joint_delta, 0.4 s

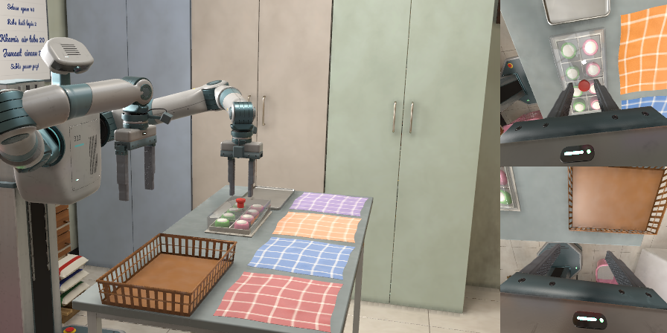R joints 128 60 -104 128 -63 94 -105, 429 -302 192, -1 0 -100, -16 -99 0, 113. L joints 107 25 -102 94 -75 84 -27, 621 93 100, 0 0 -100, 100 -6 0, 50. Torso joints 557. Base. Camera 1005 -1646 569, -20 96 -21, 98 20 2

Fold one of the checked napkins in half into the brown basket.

R471400471444482436672489 L503513501496501507484500
